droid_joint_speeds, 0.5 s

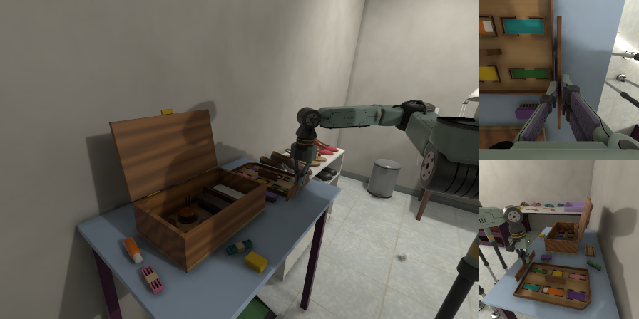R joints 77 100 -89 120 -81 86 132, 627 -117 71, 0 0 -100, -100 -3 0, 5. Torso joints 615. Base. Camera 316 649 456, 58 -73 -36, -77 -63 3

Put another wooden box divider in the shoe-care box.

[-0.42, 0.15, 0.25, -0.21, 0.27, 0.21, -0.48, 1.00, 0.000, 0.000, 0.000, 0.000]
